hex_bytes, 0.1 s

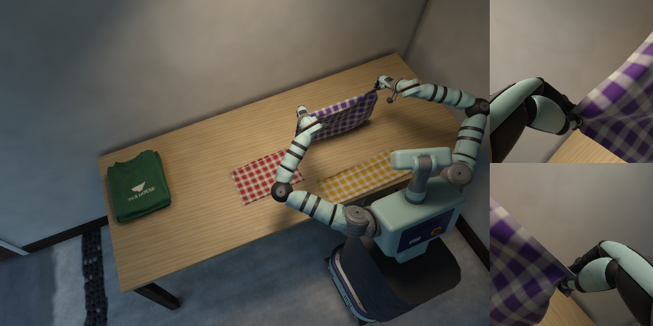R 507 1292 1137, -17 94 31, -44 -35 83, 0, tips 12 37 105, 18 42 105, 2 42 107. L 140 1291 987, -8 94 34, 19 35 -92, 0, tips 13 -37 104, 18 -41 105, 4 -35 104. Base. Camera 2394, -8 86 50, 100 9 0

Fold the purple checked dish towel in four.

8097AE7FB82F7FD7FFFFF80080080080080080080080080080A8537FA7D97FE800FFF800800800800800800800800800800800800
